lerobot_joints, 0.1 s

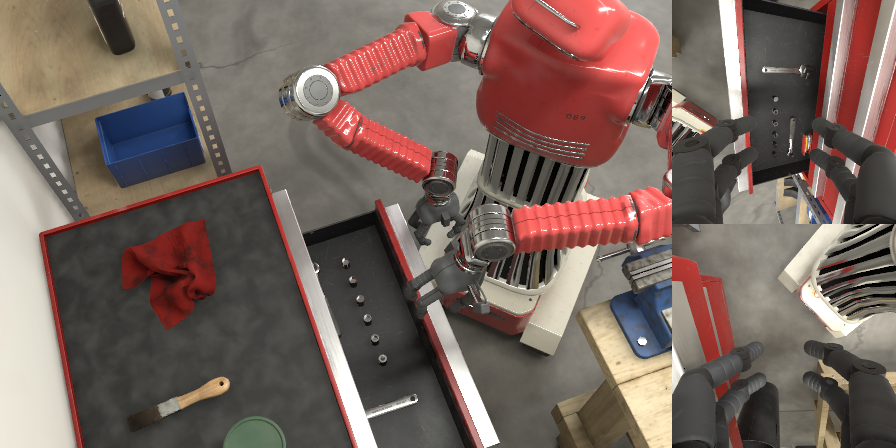R joints -65 147 46 138 -114 56 153, 337 -140 53, 5 5 -100, -71 71 0, 39, tips 19 -27 146, 18 28 146, -18 28 146, -18 -27 146. L joints 131 12 -109 79 -64 66 17, 618 -41 357, 24 -24 -94, 67 -66 35, 56, tips 18 36 146, 18 -36 147, -18 -36 147, -18 36 146. Torso joints 272. Camera 1172 107 1755, -39 -24 -89, -45 89 -5
{"right_j1.pos": -64.7, "right_j2.pos": 146.6, "right_j3.pos": 45.9, "right_j4.pos": 138.4, "right_j5.pos": -114.4, "right_j6.pos": 55.5, "right_j7.pos": 153.5, "right_grip.pos": 31, "right_thumb_x.pos": 18.7, "right_thumb_y.pos": -27.3, "right_thumb_z.pos": 146.0, "right_index_x.pos": 18.4, "right_index_y.pos": 28.1, "right_index_z.pos": 146.3, "right_middle_x.pos": -18.4, "right_middle_y.pos": 27.7, "right_middle_z.pos": 146.4, "right_ring_x.pos": -18.4, "right_ring_y.pos": -27.4, "right_ring_z.pos": 146.1, "left_j1.pos": 131.5, "left_j2.pos": 12.2, "left_j3.pos": -108.7, "left_j4.pos": 79.1, "left_j5.pos": -64.3, "left_j6.pos": 66.1, "left_j7.pos": 17.4, "left_grip.pos": 44, "left_thumb_x.pos": 18.4, "left_thumb_y.pos": 35.6, "left_thumb_z.pos": 146.4, "left_index_x.pos": 18.4, "left_index_y.pos": -36.0, "left_index_z.pos": 146.6, "left_middle_x.pos": -18.4, "left_middle_y.pos": -36.0, "left_middle_z.pos": 146.6, "left_ring_x.pos": -18.4, "left_ring_y.pos": 36.2, "left_ring_z.pos": 146.4, "t1.pos": 272.4}

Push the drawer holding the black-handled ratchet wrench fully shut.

{"right_j1.pos": -64.6, "right_j2.pos": 146.6, "right_j3.pos": 45.9, "right_j4.pos": 138.4, "right_j5.pos": -114.4, "right_j6.pos": 55.5, "right_j7.pos": 153.4, "right_grip.pos": 31, "right_thumb_x.pos": 18.7, "right_thumb_y.pos": -27.7, "right_thumb_z.pos": 145.8, "right_index_x.pos": 18.4, "right_index_y.pos": 27.3, "right_index_z.pos": 146.5, "right_middle_x.pos": -18.4, "right_middle_y.pos": 27.6, "right_middle_z.pos": 146.2, "right_ring_x.pos": -18.4, "right_ring_y.pos": -27.4, "right_ring_z.pos": 145.8, "left_j1.pos": 131.5, "left_j2.pos": 12.2, "left_j3.pos": -108.7, "left_j4.pos": 79.0, "left_j5.pos": -64.3, "left_j6.pos": 66.2, "left_j7.pos": 17.4, "left_grip.pos": 44, "left_thumb_x.pos": 18.4, "left_thumb_y.pos": 35.6, "left_thumb_z.pos": 146.9, "left_index_x.pos": 18.4, "left_index_y.pos": -36.3, "left_index_z.pos": 146.6, "left_middle_x.pos": -18.4, "left_middle_y.pos": -36.3, "left_middle_z.pos": 146.6, "left_ring_x.pos": -18.4, "left_ring_y.pos": 36.4, "left_ring_z.pos": 146.3, "t1.pos": 272.4}
